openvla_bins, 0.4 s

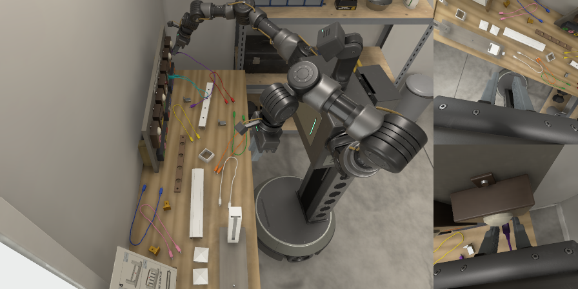R -234 -519 1750, -49 51 71, 1 -81 59, 26. L 110 23 929, -20 60 77, -16 -80 58, 26. Base. Camera 2101, 0 -59 -81

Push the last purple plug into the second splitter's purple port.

127 129 127 128 128 128 60 128 128 128 128 128 128 61 128 128 128
